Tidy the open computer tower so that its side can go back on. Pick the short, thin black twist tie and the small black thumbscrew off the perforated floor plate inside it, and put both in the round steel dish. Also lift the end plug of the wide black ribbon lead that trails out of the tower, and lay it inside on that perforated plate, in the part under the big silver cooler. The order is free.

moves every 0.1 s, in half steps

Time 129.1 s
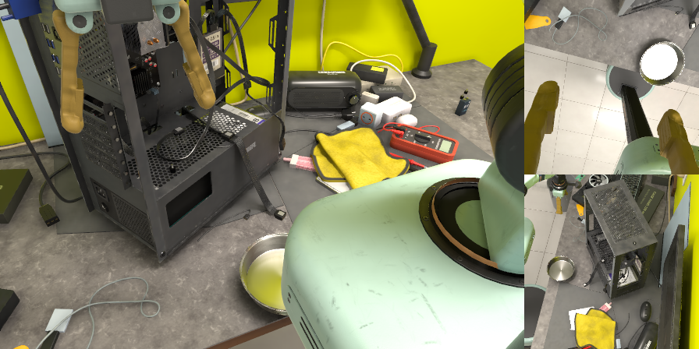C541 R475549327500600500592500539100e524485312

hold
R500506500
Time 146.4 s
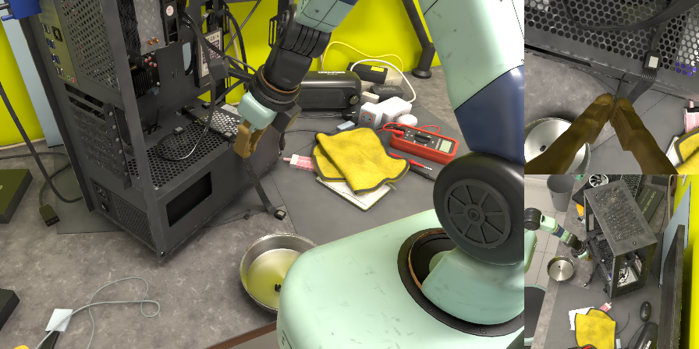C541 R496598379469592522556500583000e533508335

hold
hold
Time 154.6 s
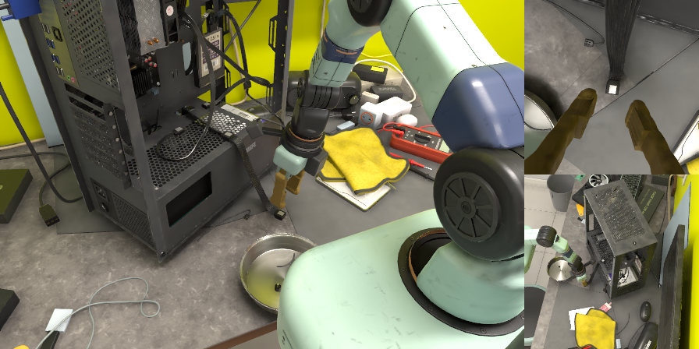C541 R515628382486599509559501581032e533526350

R494524509
hold
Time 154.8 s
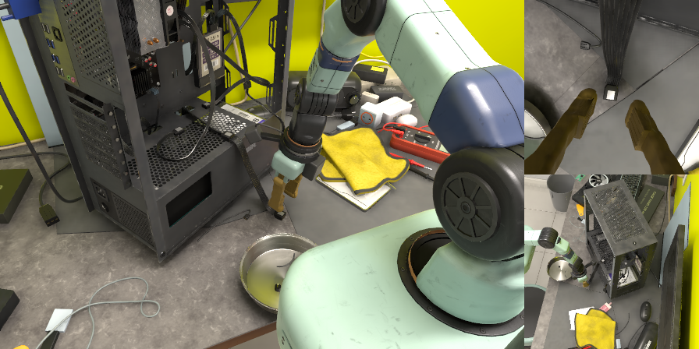C541 R515630383486599509559501581032e532529351

hold
R500500500502498501500
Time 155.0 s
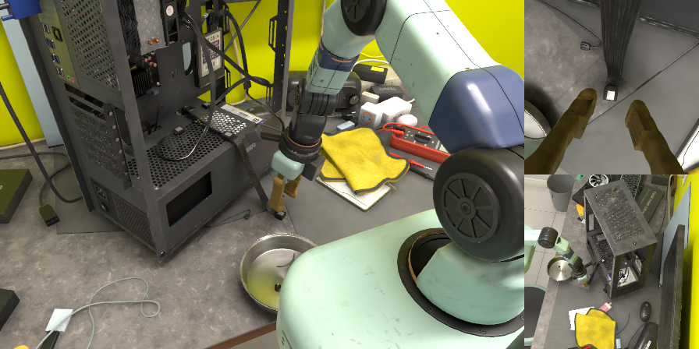C541 R515630383486599510559500581032e532529351

hold
hold
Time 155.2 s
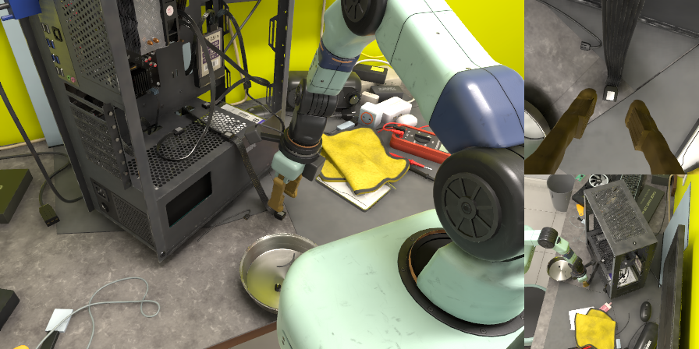C541 R514630383486598510558500581032e532529351

R497518503500492500496
R496536505500484500495
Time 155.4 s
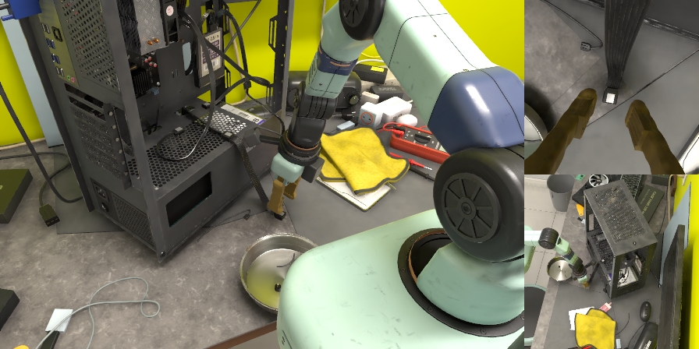C541 R514633383486599509555500583032e532530352

R494540504500486500500
R494536504500490500500
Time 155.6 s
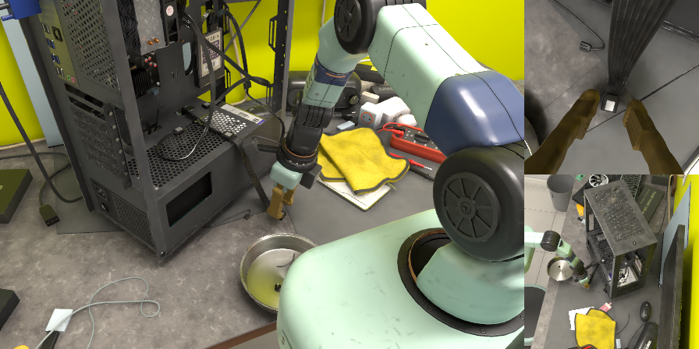C541 R513637383485599508551500586027e532534353

R495530502
R497524503
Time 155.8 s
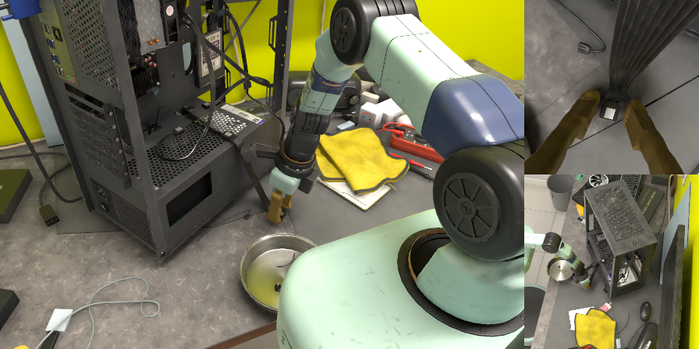C541 R513640384485599508550500587027e531538354

R499512502
hold
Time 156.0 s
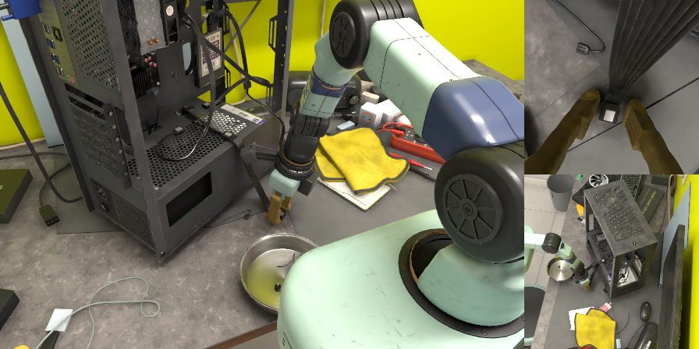C541 R513640384485599509550500587026e531539354

hold
R499504502500500500473
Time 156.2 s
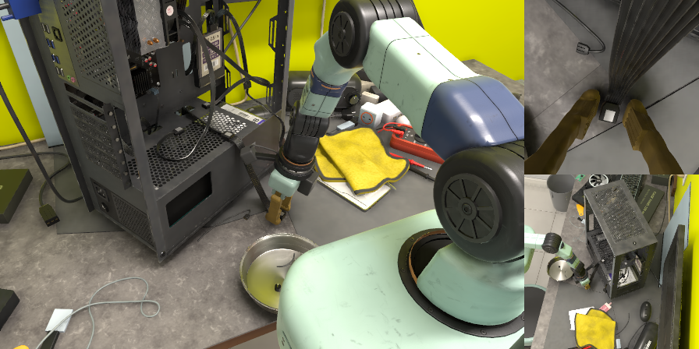C541 R513640384485599509550500587026e531539354

hold
hold
